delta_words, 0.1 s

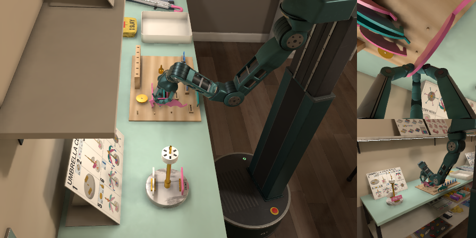R -9 1076 1139, -31 95 -2, 6 0 -100, 2, tips 0 -14 152, 6 4 151, -6 3 151. Base. Camera 1183, 5 72 69, 100 -7 0

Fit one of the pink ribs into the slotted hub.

R left 3 up 20 near 18 ccw 5 tipleft 1 open 1t500519490i485489489m516487488 B500500500
